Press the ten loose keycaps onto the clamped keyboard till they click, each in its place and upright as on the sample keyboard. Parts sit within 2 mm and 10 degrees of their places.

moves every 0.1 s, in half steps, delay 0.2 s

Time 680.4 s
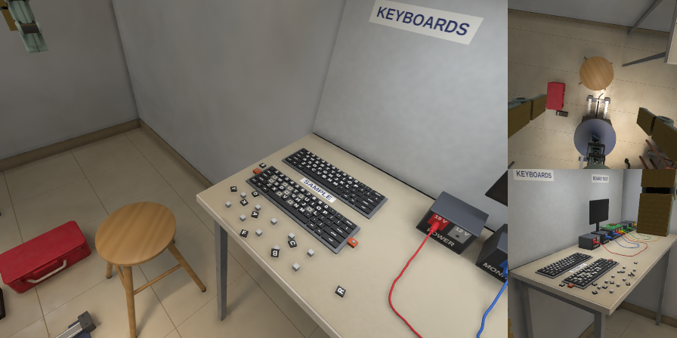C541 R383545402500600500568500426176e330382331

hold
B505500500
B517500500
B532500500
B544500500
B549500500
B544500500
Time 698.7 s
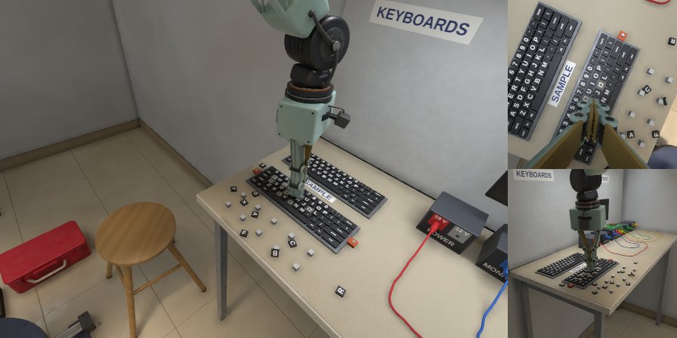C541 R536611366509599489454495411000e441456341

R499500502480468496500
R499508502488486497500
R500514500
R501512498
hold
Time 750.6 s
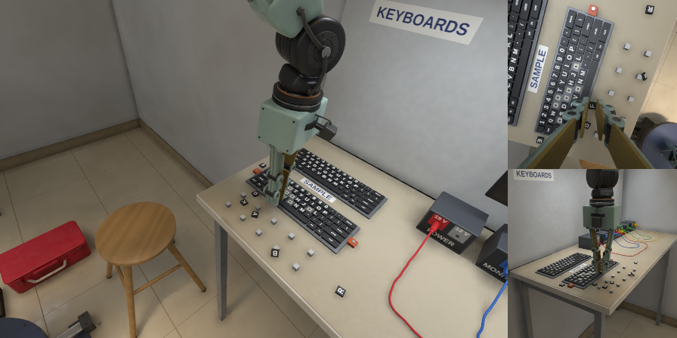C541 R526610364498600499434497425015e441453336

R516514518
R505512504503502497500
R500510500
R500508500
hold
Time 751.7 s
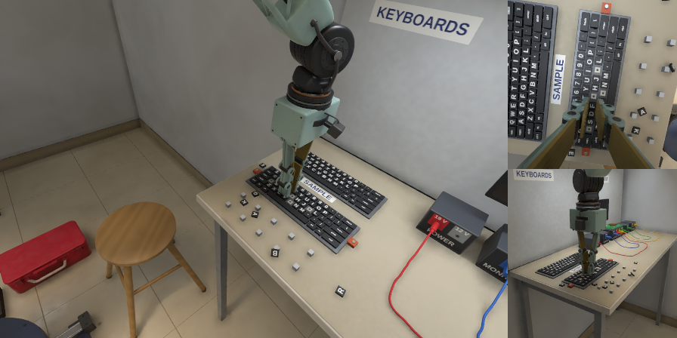C541 R532613371500600500426500432015e443458338

R500502500500500500505
hold
hold
R500502500
R500498500
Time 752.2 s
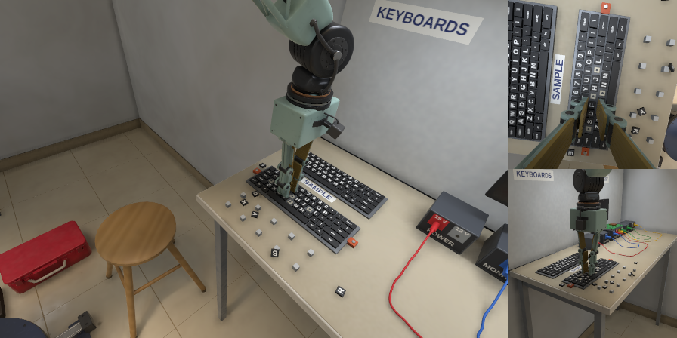C541 R531613371500600500426500432020e443458338

R500494500500500500480
hold
hold
hold
hold
R500506500
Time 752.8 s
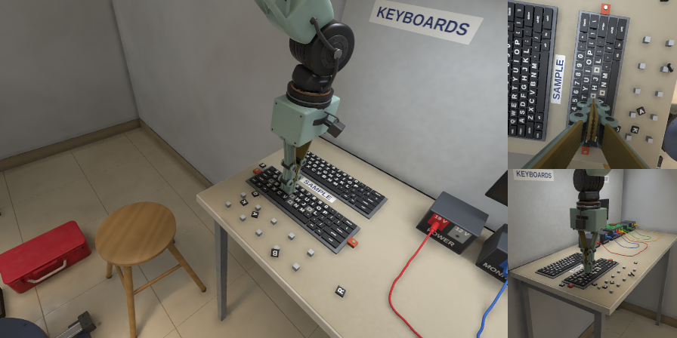C541 R531613371500600500426500432000e443458338

R500514500
R500530500
R500538500
R500540500
hold
hold
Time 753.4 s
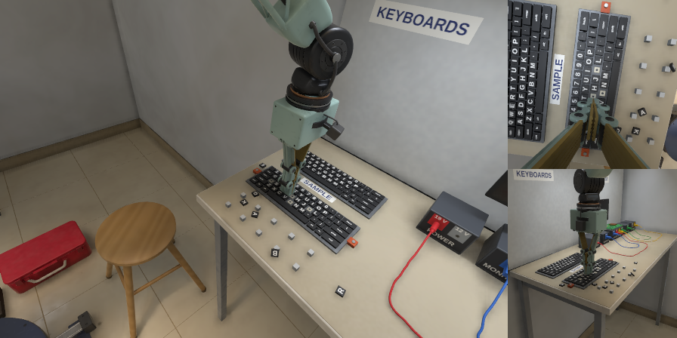C541 R531614371500600501426500432000e443459338

R500516500
R498496499498500499519
R486484496498502499500
R470478489
R442480479501506498500
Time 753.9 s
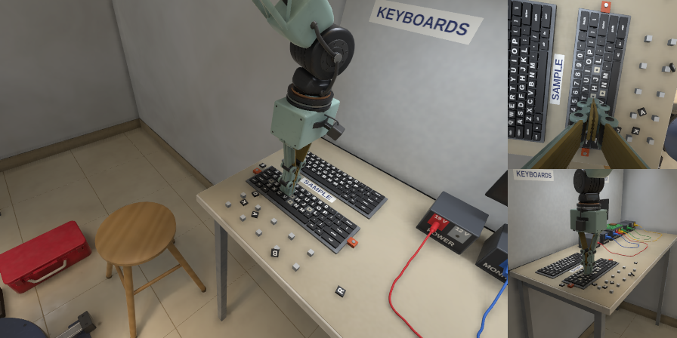C541 R531614371499600500426500432000e443459338

R418490468500510500500
R405496463500512500500
R409500464499510502500
R430504471498508504500
R455508483
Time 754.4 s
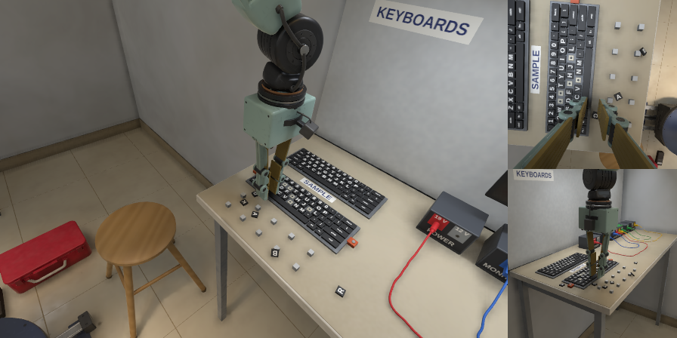C541 R515611365502600501422502437025e435443335

R479518493
R492524499
R500524500498502504500
R502518501
hold
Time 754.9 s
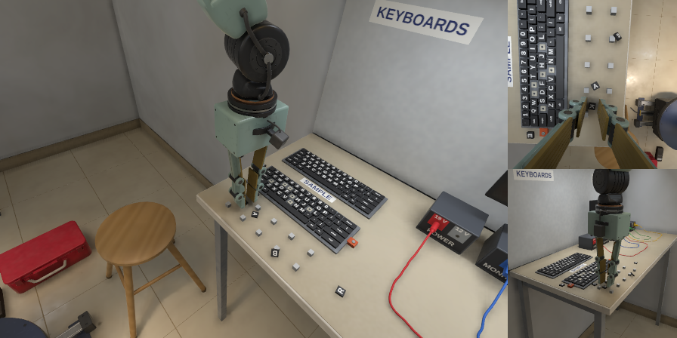C541 R504614360501600500420501440025e433438334

R500502500
hold
hold
R500502500500500500488
hold
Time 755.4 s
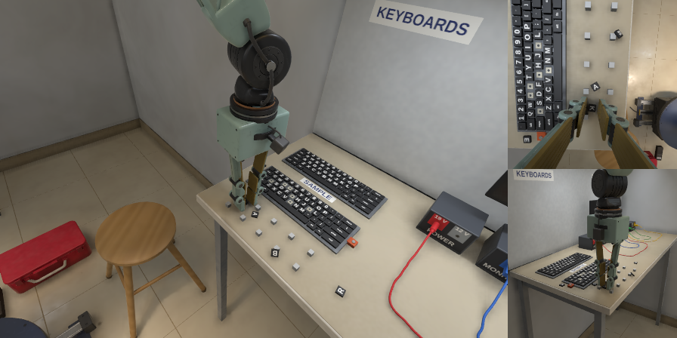C541 R504616360500600500419500441025e434440335

R500500500
hold
R500498500500500500496
R500488500
R500478500500498500500
R504472500500486500500
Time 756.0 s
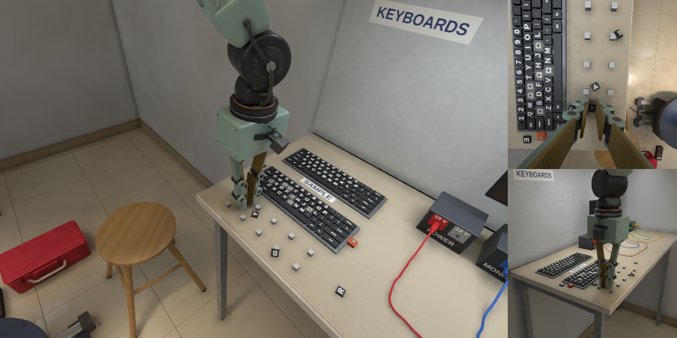C541 R504616360500600500419500441015e434440335

R513476499500470500500
R525484498500448500500
R531490498500430500500
R534498497500422500500
R534498497500420500500
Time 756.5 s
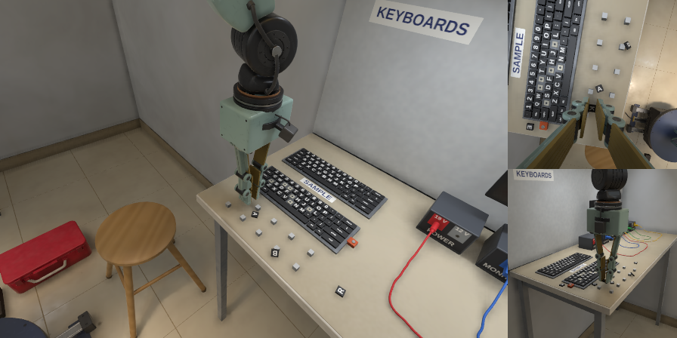C541 R508610360500600500440500420015e433439333

R534500497501420498500
R533500499501420498500
R533502499501420498500
R534502497500418500500
R534500497501418498500
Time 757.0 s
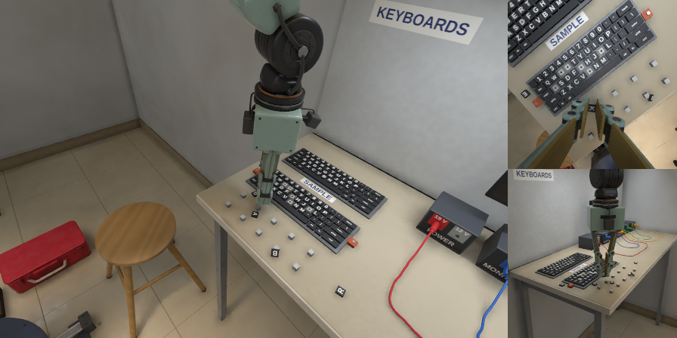C541 R516610360499600500501500400015e436443332

R536500498501420498500
R534500497501420498500
R534500497501420498500
R534500497501420498500
R534502497501420498500
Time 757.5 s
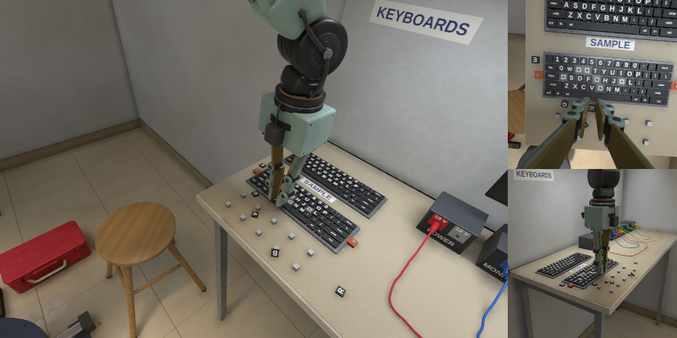C541 R525610359499600500569501428015e440449331

R534502497501418498500
R534500497501420498500
R535500500501420498500
R533502499501420498500
R534502497501420498500
